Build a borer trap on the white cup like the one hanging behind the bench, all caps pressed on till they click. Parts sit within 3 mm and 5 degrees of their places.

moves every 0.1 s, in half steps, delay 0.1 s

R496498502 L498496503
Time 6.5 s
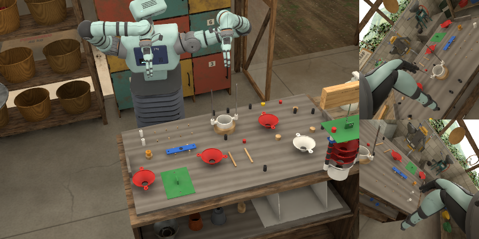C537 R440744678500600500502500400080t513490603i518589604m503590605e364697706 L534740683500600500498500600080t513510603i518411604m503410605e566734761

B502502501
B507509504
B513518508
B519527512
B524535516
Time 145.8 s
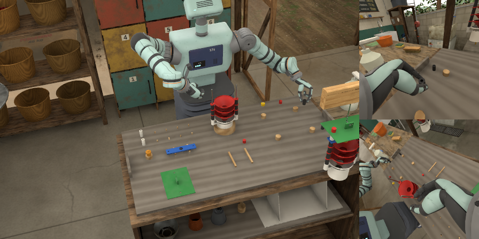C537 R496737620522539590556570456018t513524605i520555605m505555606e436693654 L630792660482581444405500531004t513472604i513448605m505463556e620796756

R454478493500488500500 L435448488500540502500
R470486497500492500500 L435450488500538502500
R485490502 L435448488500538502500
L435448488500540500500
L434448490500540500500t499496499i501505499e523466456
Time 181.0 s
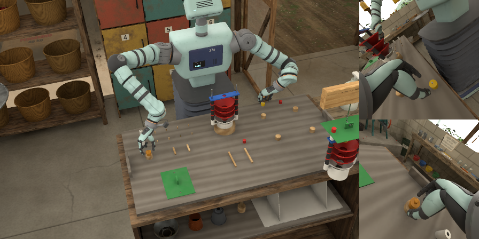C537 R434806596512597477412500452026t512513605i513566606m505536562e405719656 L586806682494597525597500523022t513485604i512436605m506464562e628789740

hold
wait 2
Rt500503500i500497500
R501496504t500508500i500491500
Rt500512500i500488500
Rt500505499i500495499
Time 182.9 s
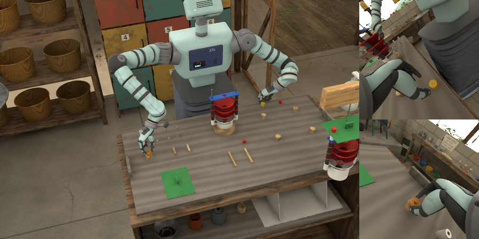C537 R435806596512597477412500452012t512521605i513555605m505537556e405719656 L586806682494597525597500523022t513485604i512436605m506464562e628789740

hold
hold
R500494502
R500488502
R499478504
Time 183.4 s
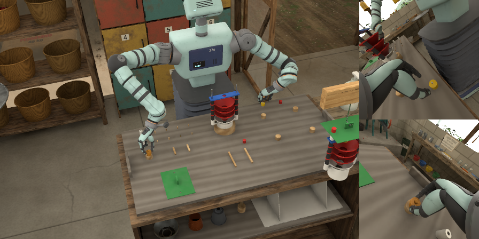C537 R434806596512597477412500452012t513522604i513555605m505538555e405719656 L586806682494597525597500523022t513485604i512436605m506464562e628789740

R505460505500498500500
R515442508500496500500
R534432519500488500500
R554426530500480500500
R566424535500478500500
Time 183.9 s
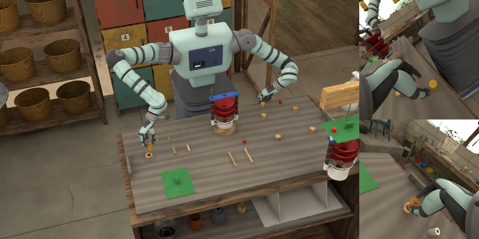C537 R438795598513597478415500448012t513522604i513555605m505538554e403714660 L586806682494597525597500523022t513485604i512436605m506464562e628789740

R568426533500478500500e510464511
R568426533500476500500e512462511
R568426533500476500500
R568428535500474500500
R569430536502472500500
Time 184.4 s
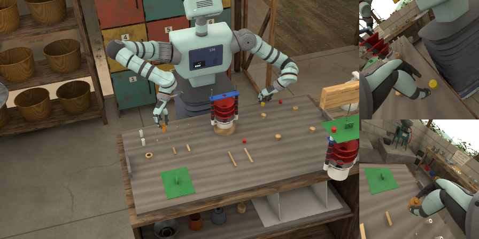C537 R455776606517597480427499432012t513522604i513555605m505538554e405704664 L586806682494597525597500523022t513485604i512436605m506464562e628789740

R573434537502470499500
R577438538500468498500
R577442538500466500500
R577442538500464500500
R577440540500464498500
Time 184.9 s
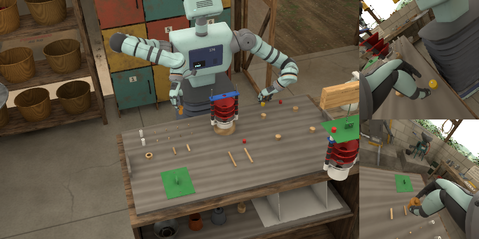C537 R478757617522597487451499413012t513522604i513555605m505538554e411696665 L586806682494597525597500523022t513485604i512436605m506464562e628789740

R577440540500466498500e532468504
R579442538500466498500
R579444540500468498500
R583454541500472500500
R586466542500476500500
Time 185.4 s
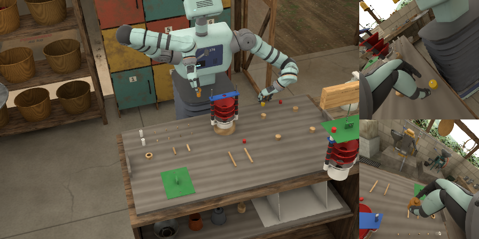C537 R500742628525597495482500402012t513522604i513555605m505538554e420688666 L586806682494597525597500523022t513485604i512436605m506464562e628789740

R590480545500484498500
R590494545500490498500
R579518540500492498500
R560542531
R531556518500498498500
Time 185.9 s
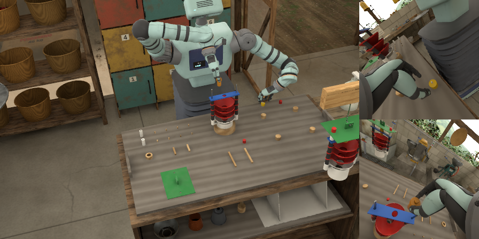C537 R525739640525597499496500400012t513522604i513555605m505538554e441682662 L586806682494597525597500523022t513485604i512436605m506464562e628789740

R505556505
R496542501e511510488
R495524503
R497510503
hold
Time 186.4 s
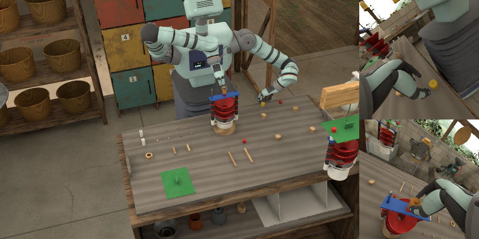C537 R529752642526597499497500400012t513522604i513555605m505538554e448685658 L586806682494597525597500523022t513485604i512436605m506464562e628789740

hold
hold
hold
R496496501
R496498499 L497500503
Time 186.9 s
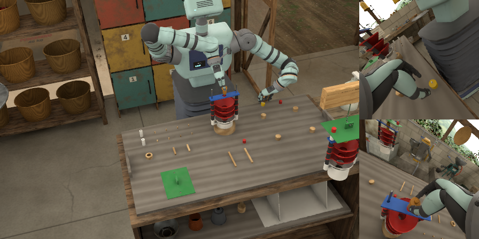C537 R529753642526597499497500400012t513522604i513555605m505538554e448685658 L586806682494597525597500523022t513485604i512436605m506464562e628789740

R495498497504500501500 L498506508
R495500497 L497514512
R494502499502500500500 L494520515
R496504501 L494520515
R498506501 L495516513
